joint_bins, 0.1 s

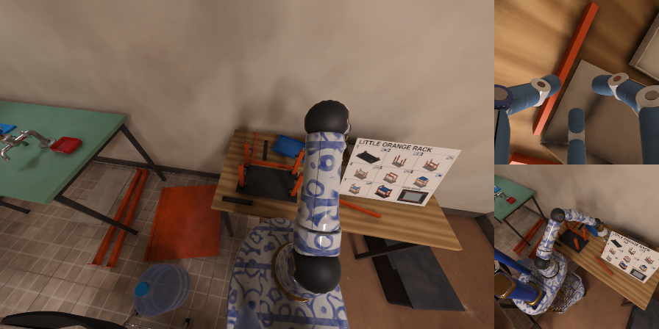R joints -2 49 -33 93 25 26 58, 591 -260 877, 23 -32 -92, -15 -95 29, 35, tips 0 -26 146, 22 13 146, -22 13 147. Torso joints 541. Base. Camera 13 156 1556, 58 4 -81, 7 -100 0

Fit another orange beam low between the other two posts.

132 138 128 114 125 143 130 63 128 128 128 128 128 128 128 128 128 128 128 128 128
